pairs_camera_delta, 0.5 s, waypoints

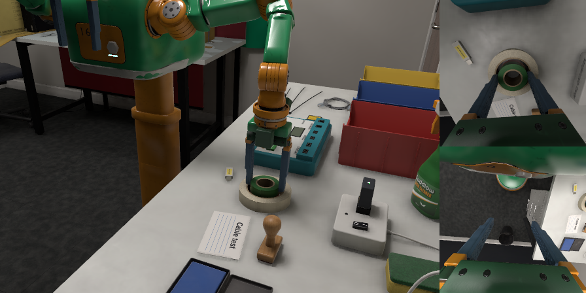R -301 -223 824, -1 90 44, 92 19 -35, 80. L 97 75 822, -1 90 44, 92 19 -35, 61. Camera 470, 1 -90 -44

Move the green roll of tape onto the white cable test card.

R: position x=+0 y=+0 z=+0 rotation rx=-0.1 ry=+0.0 rz=+0.0 | L: position x=+1 y=-41 z=-21 rotation rx=+0.1 ry=+0.0 rz=+0.1 grip=-10
